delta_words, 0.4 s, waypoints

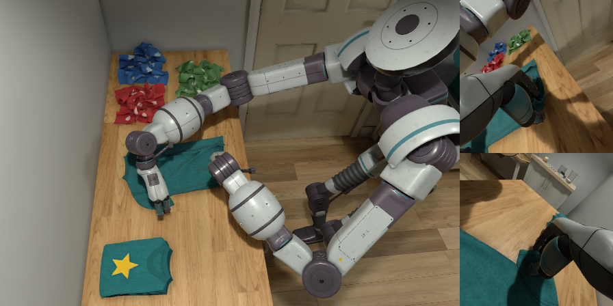R -184 1192 680, 0 100 0, 33 0 -94, 37, tips 21 29 153, 30 87 154, 6 87 154. L 31 1186 800, 0 100 -1, 20 -1 -98, 44, tips 21 -26 153, 30 -90 154, 6 -91 154. Base. Camera 2019, 4 79 61, 100 -5 0

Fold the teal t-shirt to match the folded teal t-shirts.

R down 5 near 1 open 1t500499500i500501500m500500500 L down 1 tipaway 0 open 1t500501500i500500500m500500500 B500500500
